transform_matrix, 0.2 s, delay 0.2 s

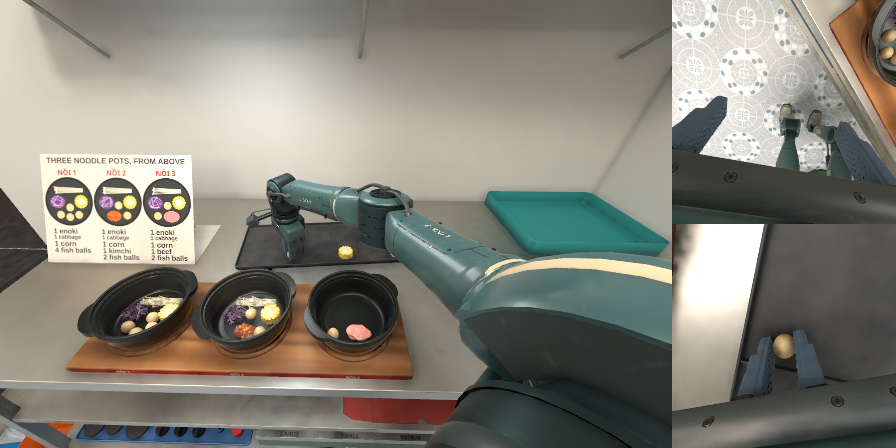R 633 -307 22, 3 0 -100, 100 -8 3, 21. L 508 259 242, 0 0 -100, 0 -100 0, 110. Base. Head -38 35. Camera 99 -54 525, 65 -51 -57, -62 -79 0
right matrix: 0.077 0.997 0.030 0.633 0.997 -0.077 -0.004 -0.307 -0.001 0.030 -1.000 0.022; gripper: 0.021
left matrix: 1.000 0.000 0.000 0.508 0.000 -1.000 0.000 0.259 0.000 0.000 -1.000 0.242; gripper: 0.110
base: 0.000 0.000 0.000
head: -0.665 0.609

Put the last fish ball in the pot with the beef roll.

right matrix: 0.068 0.997 0.030 0.630 0.998 -0.068 -0.003 -0.307 -0.001 0.030 -1.000 0.055; gripper: 0.017
